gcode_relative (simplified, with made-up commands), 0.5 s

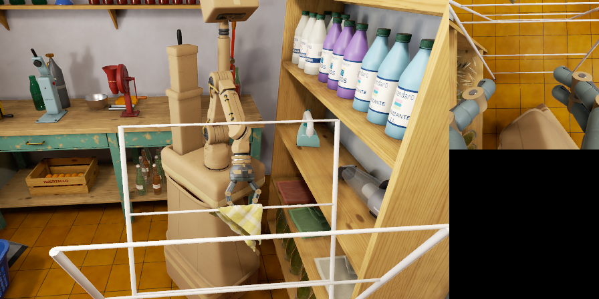R 386 -160 853, 44 -32 -84, -57 -82 2, 50, tips 0 -33 122, 10 32 123, -10 32 123. Camera 903 -681 1453, -66 57 -48, 65 76 0

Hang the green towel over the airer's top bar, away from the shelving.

G91 G1 X-21.3 Y104.4 Z32.5 A-0.6 B0.8 C19.4 S50.2
